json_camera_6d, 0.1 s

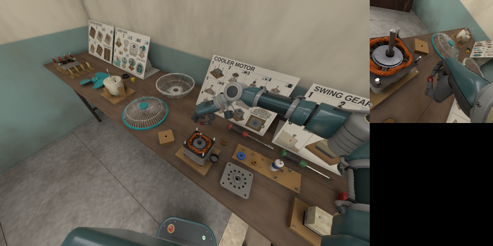R 83 3 626, -1 65 76, -97 -19 14, 7, tips 18 31 107, 19 61 108, 6 45 65, -10 42 57, -22 42 52. Base. Camera 561, 0 -65 -76
{"arm": {"position": [0.083, 0.003, 0.626], "rotation": [-0.236, 0.738, -0.632, -0.972, -0.188, 0.144], "gripper": 0.007, "thumb": [0.018, 0.031, 0.107], "index": [0.019, 0.061, 0.108], "middle": [0.006, 0.045, 0.065], "ring": [-0.010, 0.042, 0.057], "little": [-0.022, 0.042, 0.052]}, "base": [0.000, 0.000, 0.000]}

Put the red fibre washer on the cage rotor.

{"arm": {"position": [0.083, -0.021, 0.597], "rotation": [-0.235, 0.736, -0.634, -0.972, -0.186, 0.144], "gripper": 0.000, "thumb": [0.018, 0.035, 0.105], "index": [0.019, 0.056, 0.106], "middle": [0.006, 0.045, 0.065], "ring": [-0.010, 0.043, 0.057], "little": [-0.021, 0.042, 0.052]}, "base": [0.000, 0.000, 0.000]}
